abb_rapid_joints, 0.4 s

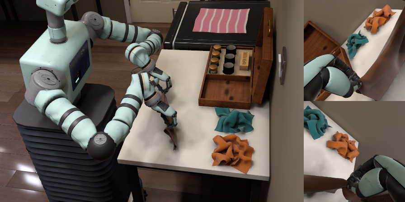R joints 66 46 -56 120 87 -132 139, 481 -123 124, 0 0 -100, 96 -29 0, 0, tips 12 37 102, 17 44 104, 4 44 104. L joints 60 39 -53 133 90 -145 142, 412 83 123, 0 0 -100, -100 -7 0, 0, tips 14 -38 101, 15 -47 104, 3 -45 103. Torso joints 240. Base. Camera 753 -1133 1087, -24 74 -62, 97 23 -10
T_ROB_R: MoveAbsJ [66.4,45.8,-56.3,120.5,86.6,-131.9,139.4], vmax, fine, tool0;
T_ROB_R: g_MoveTo 0.0;
T_ROB_R: Set_thumb [11.7,36.9,102.4];
T_ROB_R: Set_index [17.1,43.8,104.4];
T_ROB_R: Set_middle [4.2,43.8,103.7];
T_ROB_L: MoveAbsJ [59.6,39.0,-53.0,132.8,90.5,-144.8,142.3], vmax, fine, tool0;
T_ROB_L: g_MoveTo 0.0;
T_ROB_L: Set_thumb [14.0,-38.3,101.3];
T_ROB_L: Set_index [14.7,-47.3,103.9];
T_ROB_L: Set_middle [3.1,-44.6,102.9];
Set_torso [240.4];
Set_base [0.0,0.0,0.0];

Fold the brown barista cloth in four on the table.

T_ROB_R: MoveAbsJ [67.7,42.3,-53.2,111.8,81.7,-125.1,126.4], vmax, fine, tool0;
T_ROB_R: Set_thumb [16.0,60.7,89.4];
T_ROB_R: Set_index [16.3,27.1,96.1];
T_ROB_R: Set_middle [4.0,36.7,99.7];
T_ROB_L: MoveAbsJ [62.8,40.9,-51.9,128.6,91.3,-141.2,139.8], vmax, fine, tool0;
T_ROB_L: Set_thumb [16.3,-58.3,90.1];
T_ROB_L: Set_index [16.7,-31.1,96.6];
T_ROB_L: Set_middle [3.7,-39.4,100.2];
Set_base [0.0,-0.1,0.0];
